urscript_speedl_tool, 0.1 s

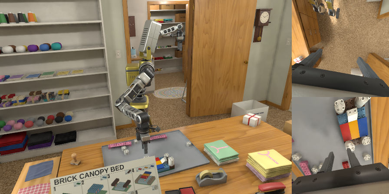R -38 693 958, 0 100 -1, 25 -1 -97, 42. L 326 228 1939, 0 100 0, -1 0 100, 110. Base. Camera 795, -2 35 94, 100 4 0

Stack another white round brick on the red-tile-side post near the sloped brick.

speedl(in_tool([-0.016, -0.226, 0.034, 0.01, 0.02, 0.27]), a=5) # right
rq_move(159) # right
speedl(in_tool([0.000, 0.000, 0.000, 0.00, 0.00, 0.00]), a=5) # left
rq_move(0) # left
set_base([0.000, 0.000, 0.00])
